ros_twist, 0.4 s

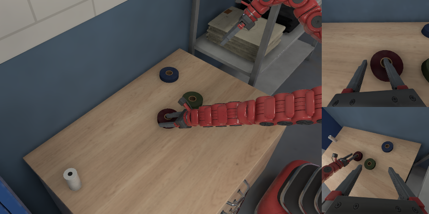R 706 30 280, 40 50 -77, 41 -85 -34, 80. L 728 383 35, 78 14 -61, 19 -98 1, 50. Camera 201 991 1009, 45 -50 -74, -74 -67 0

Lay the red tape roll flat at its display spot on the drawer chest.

right_twist: {linear: {x: 0.000, y: -0.002, z: 0.000}, angular: {x: 0.00, y: 0.00, z: 0.00}}
right_gripper: {position: 0.080}
left_twist: {linear: {x: 0.004, y: -0.001, z: -0.008}, angular: {x: 0.01, y: -0.01, z: 0.00}}
left_gripper: {position: 0.050}
